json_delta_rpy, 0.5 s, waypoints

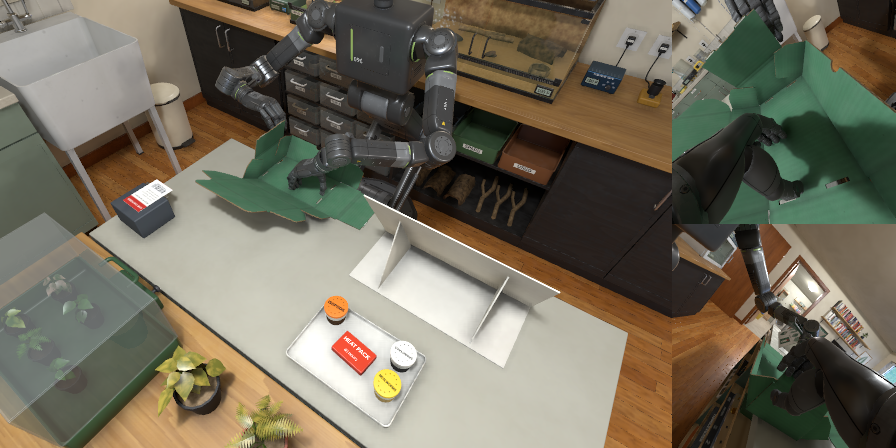R 408 -145 908, 8 56 -83, -5 83 55, 29, tips 15 25 124, 21 69 125, 4 69 125, -12 70 122, -28 72 109. L 503 55 817, 1 -1 -100, -10 99 -1, 70, tips 16 -3 124, 21 -87 126, 4 -88 125, -12 -90 121, -28 -91 109. Base. Camera 1211 633 1660, -55 -37 -75, -57 82 1

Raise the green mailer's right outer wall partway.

{"right": {"position": {"x": -25.7, "y": -16.4, "z": -0.1}, "rotation": {"roll": -0.3, "pitch": 1.4, "yaw": 0.0}, "grip": 0.37, "thumb": {"thumb_x": -0.1, "thumb_y": -2.3, "thumb_z": -0.1}, "index": {"index_x": 0.0, "index_y": 1.6, "index_z": 0.0}, "middle": {"middle_x": -1.0, "middle_y": 6.1, "middle_z": 0.8}, "ring": {"ring_x": 0.0, "ring_y": 1.6, "ring_z": 0.0}, "little": {"little_x": 0.0, "little_y": 1.8, "little_z": 0.0}}, "left": {"position": {"x": -1.8, "y": 2.1, "z": -14.1}, "rotation": {"roll": 1.0, "pitch": 0.6, "yaw": 0.0}, "grip": 0.70, "thumb": {"thumb_x": 0.0, "thumb_y": -3.0, "thumb_z": 0.8}, "index": {"index_x": 0.0, "index_y": -1.2, "index_z": 0.2}, "middle": {"middle_x": 0.0, "middle_y": 0.0, "middle_z": 0.2}, "ring": {"ring_x": 0.0, "ring_y": 0.2, "ring_z": 0.0}, "little": {"little_x": 0.0, "little_y": 0.0, "little_z": 0.2}}, "base": {"forward": 0.1, "left": -0.4, "turn_left": 0.0}}
